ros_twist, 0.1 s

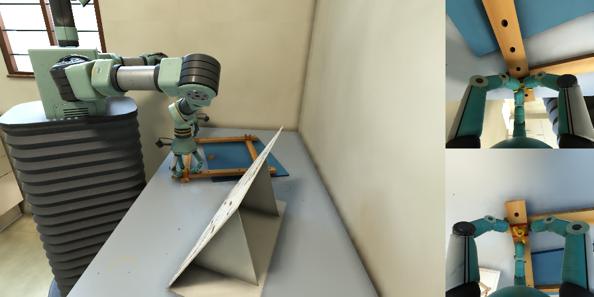R 341 -212 31, 0 0 -100, 84 54 0, 42, tips 0 -29 133, 25 14 133, -25 15 133. L 459 112 29, 0 0 -100, -6 -100 0, 10, tips 0 15 131, 8 -4 130, -12 -8 132. Base. Camera 131 -1026 500, 38 83 -41, 91 -40 1

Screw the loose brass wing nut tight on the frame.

right_twist: {linear: {x: 0.000, y: 0.000, z: 0.000}, angular: {x: 0.00, y: 0.00, z: 0.00}}
right_gripper: {position: 0.041}
right_thumb: {thumb_x: 0.000, thumb_y: 0.020, thumb_z: 0.000}
right_index: {index_x: -0.021, index_y: -0.010, index_z: 0.005}
right_middle: {middle_x: 0.020, middle_y: -0.018, middle_z: 0.002}
left_twist: {linear: {x: 0.000, y: 0.000, z: 0.000}, angular: {x: 0.00, y: 0.00, z: 0.00}}
left_gripper: {position: 0.000}
left_thumb: {thumb_x: 0.000, thumb_y: 0.000, thumb_z: 0.000}
left_index: {index_x: 0.000, index_y: 0.000, index_z: 0.000}
left_middle: {middle_x: 0.000, middle_y: 0.000, middle_z: 0.000}
cmd_vel: {linear: {x: 0.000, y: 0.000}, angular: {z: 0.00}}
